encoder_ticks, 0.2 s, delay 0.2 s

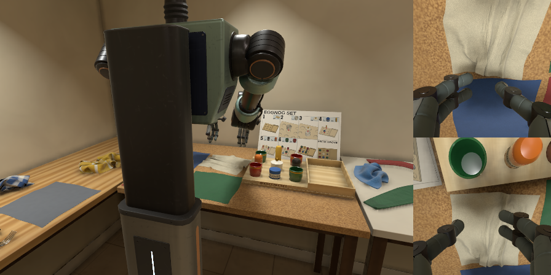R joints 42 -16 58 -12 -101 -165, 613 -95 127, 0 0 -100, -99 11 0, 46, tips 0 -33 145, 12 30 147, -12 30 147. L joints 50 -15 45 -10 -96 4, 638 91 127, -1 0 -100, -99 12 1, 30, tips 0 26 146, 12 -20 147, -12 -21 147. Torso joints 789. Base. Camera -604 -308 510, 91 32 -28, 32 -95 -2
2528,1866,2710,1914,896,172,46,0,-33,145,12,30,147,-12,30,147,2613,1876,2563,1937,955,2093,30,0,26,146,12,-20,147,-12,-21,147,789,0,0,2048

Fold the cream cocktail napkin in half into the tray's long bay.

2530,1864,2716,1909,891,176,46,0,-32,145,12,31,147,-12,31,147,2615,1875,2565,1933,955,2090,14,0,18,144,12,-16,145,-12,-15,145,789,0,0,2048
